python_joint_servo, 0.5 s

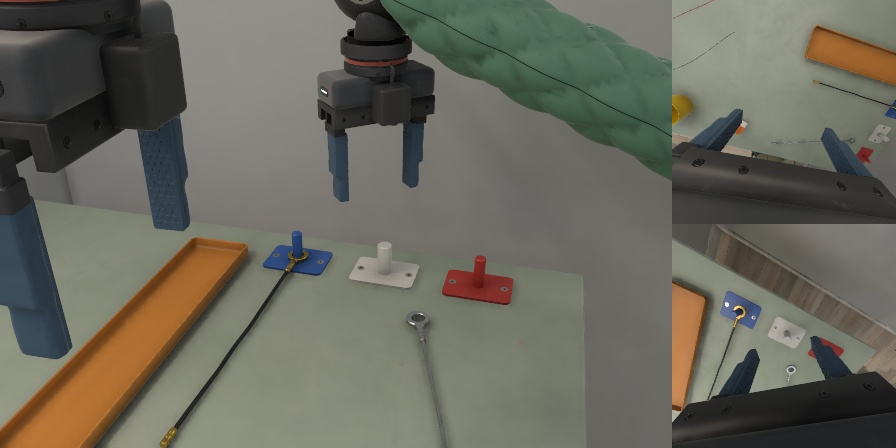R joints 8 2 8 105 1 -113 45, 657 -337 109, -1 0 -100, -80 -60 0, 72. L joints 66 32 -87 102 68 -84 70, 719 47 227, 0 0 -100, 0 -100 0, 110. Torso joints 944. Camera 535 299 397, 23 -86 -46, -97 -24 -2
right.servo_j([0.136, 0.041, 0.146, 1.828, 0.025, -1.969, 0.786])
right.gripper.move(0.072)
left.servo_j([1.156, 0.565, -1.520, 1.776, 1.186, -1.473, 1.220])
left.gripper.move(0.110)
torso.move(0.944)

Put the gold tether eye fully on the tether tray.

right.servo_j([0.229, -0.053, 0.199, 1.696, -0.102, -1.907, 1.047])
left.servo_j([1.156, 0.565, -1.520, 1.778, 1.186, -1.473, 1.221])
